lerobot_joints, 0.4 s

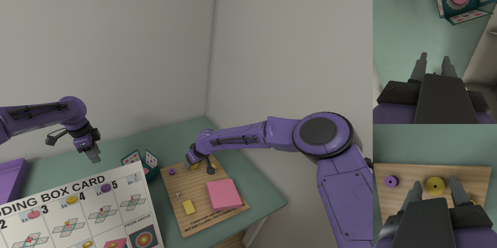R joints 113 18 37 81 -55 -38 33, 634 -119 35, 34 16 -93, 43 -90 0, 60. L joints 128 13 13 66 4 -74 -50, 629 265 148, 2 -6 -100, -97 -24 0, 35. Torso joints 711. Base. Camera 136 -13 641, 79 -12 -61, -15 -99 0
{"right_j1.pos": 112.9, "right_j2.pos": 17.7, "right_j3.pos": 37.4, "right_j4.pos": 81.4, "right_j5.pos": -55.3, "right_j6.pos": -38.0, "right_j7.pos": 32.9, "right_grip.pos": 64, "left_j1.pos": 127.5, "left_j2.pos": 13.4, "left_j3.pos": 13.4, "left_j4.pos": 65.8, "left_j5.pos": 3.7, "left_j6.pos": -74.2, "left_j7.pos": -50.1, "left_grip.pos": 37, "t1.pos": 710.8, "forward.pos": 0.0, "left.pos": 0.0, "turn_left.pos": 0.0}

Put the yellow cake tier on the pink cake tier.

{"right_j1.pos": 112.2, "right_j2.pos": 17.3, "right_j3.pos": 36.8, "right_j4.pos": 81.1, "right_j5.pos": -56.0, "right_j6.pos": -36.8, "right_j7.pos": 33.0, "right_grip.pos": 64, "left_j1.pos": 127.5, "left_j2.pos": 13.4, "left_j3.pos": 13.4, "left_j4.pos": 65.8, "left_j5.pos": 3.7, "left_j6.pos": -74.2, "left_j7.pos": -50.1, "left_grip.pos": 37, "t1.pos": 710.8, "forward.pos": 0.0, "left.pos": 0.0, "turn_left.pos": 0.0}
